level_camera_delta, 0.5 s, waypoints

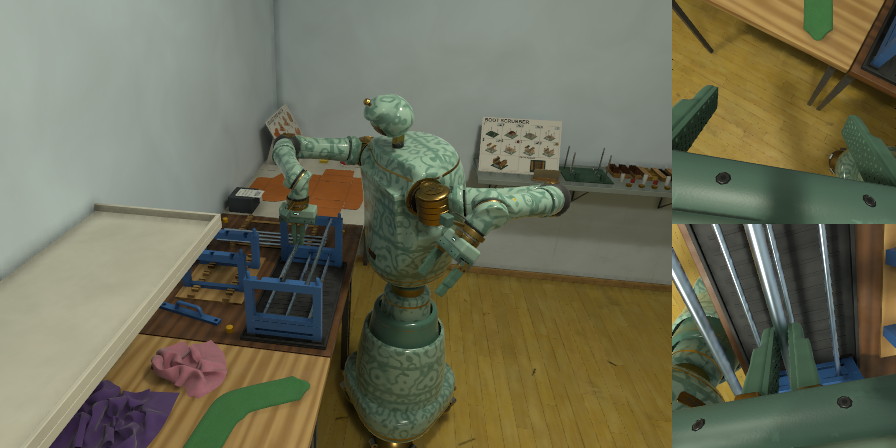R -105 782 1408, 0 100 1, -99 0 16, 10. L 239 662 1013, -59 78 -22, -16 15 98, 110. Base. Camera 1004, 1 46 89, 100 -2 0

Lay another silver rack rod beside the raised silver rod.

R500515500499499500490 L500500500 B500500500
